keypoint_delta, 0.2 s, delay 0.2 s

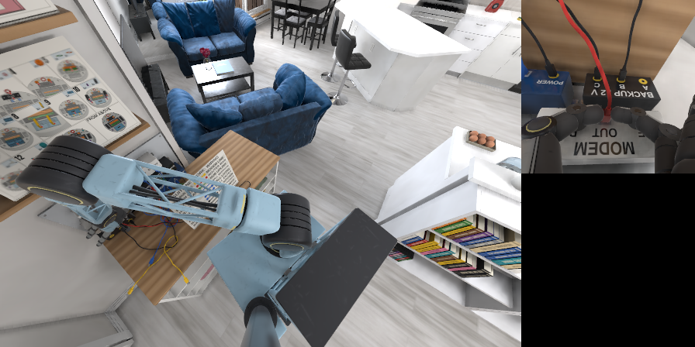R -766 921 298, -43 88 21, -53 -6 -85, 9, tips 0 -18 157, 30 124 158, 0 14 160, -30 123 159. Base. Camera 1899, 0 84 54, 100 0 0

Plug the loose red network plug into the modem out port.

R518488488506504501501503494t500497500i500498502m500502500r500501500 B500500499
